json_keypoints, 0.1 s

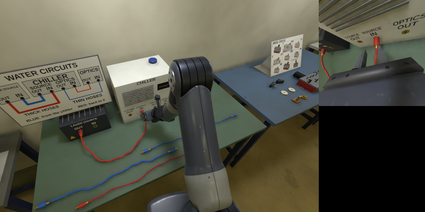R 605 165 103, 58 51 -64, 50 -84 -22, 33. Base. Camera 21 145 772, 69 -8 -72, -11 -99 0
{"arm": {"points": [535.8, 104.2, 179.4, 592.0, 187.7, 108.8, 618.5, 143.3, 97.3]}, "base": [0.0, 0.0, 0.000]}

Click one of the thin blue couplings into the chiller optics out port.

{"arm": {"points": [524.7, 90.5, 179.9, 570.4, 179.3, 108.8, 602.0, 141.7, 99.7]}, "base": [-0.1, 0.0, 0.000]}
